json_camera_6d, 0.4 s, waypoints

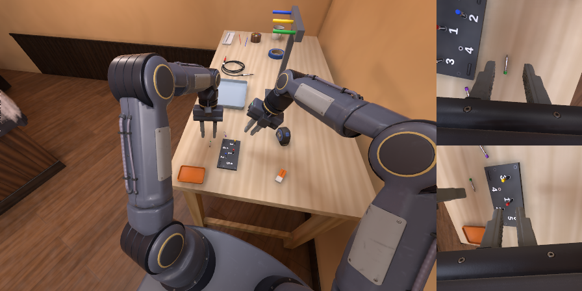R 118 -56 668, -38 49 78, 89 43 17, 16. L -39 -46 743, -2 81 59, -100 -4 3, 36. Camera 626, 0 -62 -79
{"right": {"position": [0.118, -0.056, 0.668], "rotation": [0.250, -0.761, 0.599, 0.889, 0.425, 0.169], "gripper": 0.016}, "left": {"position": [-0.039, -0.046, 0.743], "rotation": [-0.043, 0.591, -0.806, -0.999, -0.039, 0.025], "gripper": 0.036}}

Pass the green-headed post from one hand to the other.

{"right": {"position": [0.131, -0.060, 0.649], "rotation": [0.251, -0.759, 0.600, 0.840, 0.479, 0.254], "gripper": 0.016}, "left": {"position": [-0.036, -0.028, 0.762], "rotation": [-0.048, 0.594, -0.803, -0.999, -0.040, 0.030], "gripper": 0.036}}
